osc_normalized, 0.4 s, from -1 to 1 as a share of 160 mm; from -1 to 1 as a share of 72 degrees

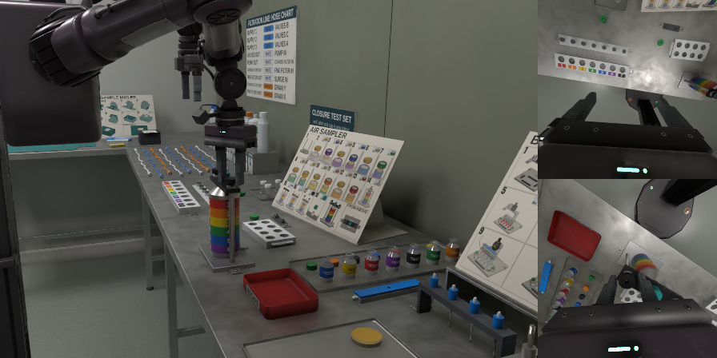R 390 -176 211, 1 0 -100, -52 85 0, 37. L 435 271 366, 0 0 -100, 0 -100 0, 110. Base. Camera 22 -1150 454, 42 88 -23, 90 -43 1

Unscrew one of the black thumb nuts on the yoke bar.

[0.000, -0.001, 0.002, 0.002, -0.001, -0.159, 0.65, 0.000, 0.000, 0.000, 0.000, 0.000, 0.000, -1.00, 0.000, 0.000, 0.000]
